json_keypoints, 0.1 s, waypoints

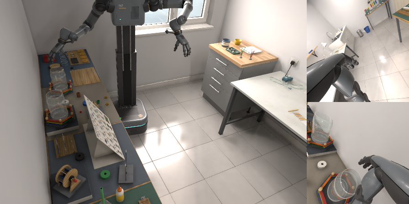R 289 -603 293, 0 0 -100, 58 -82 1, 96, tips 17 -21 117, 30 115 118, 6 116 119, -19 116 116. L 544 339 421, -1 1 -100, -87 -50 0, 96, tips 17 13 122, 29 -106 123, 6 -107 125, -18 -107 121. Base. Camera 2043 -312 1143, -76 23 -61, 25 97 6
{"right": {"points": [288.2, -602.7, 413.3, 255.4, -555.8, 293.0, 322.1, -650.7, 293.7], "thumb": [17.0, -21.5, 116.9], "index": [30.0, 114.5, 118.2], "middle": [5.6, 116.0, 119.3], "ring": [-18.9, 115.6, 116.1]}, "left": {"points": [544.7, 338.1, 540.5, 493.8, 310.3, 420.6, 594.4, 367.9, 420.5], "thumb": [16.9, 12.6, 122.0], "index": [29.1, -106.0, 123.5], "middle": [5.6, -106.9, 124.6], "ring": [-18.0, -107.0, 121.0]}, "base": [0.0, 0.0, 0.000]}

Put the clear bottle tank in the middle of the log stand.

{"right": {"points": [268.5, -561.7, 413.2, 235.3, -514.4, 293.0, 302.1, -609.3, 293.3], "thumb": [16.8, -22.3, 117.0], "index": [30.1, 114.3, 118.3], "ring": [-19.2, 115.5, 116.0]}, "left": {"points": [544.7, 338.9, 540.9, 493.8, 311.0, 420.9, 594.4, 368.6, 420.8]}, "base": [-0.6, 0.0, 0.001]}
